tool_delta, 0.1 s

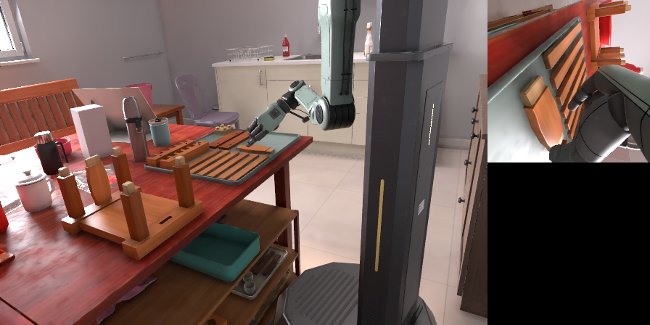R 9 417 1304, -61 71 37, -52 0 -86, 42, tips 19 14 148, 20 98 150, 8 52 89, -13 48 80. Base. Camera 469, -3 36 93, 100 9 0

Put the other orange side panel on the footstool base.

R506499504500500500501t500500500i500500500m500500500r500500500 B500500500
